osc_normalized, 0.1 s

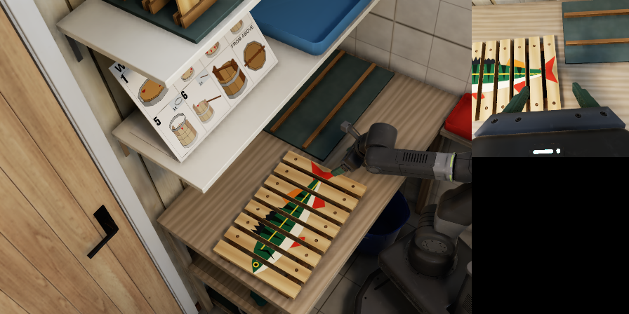R 379 123 161, 48 20 -85, 39 -92 0, 88. Base. Camera -420 772 1604, 56 -21 -80, -52 -84 -14

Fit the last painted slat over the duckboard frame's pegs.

done
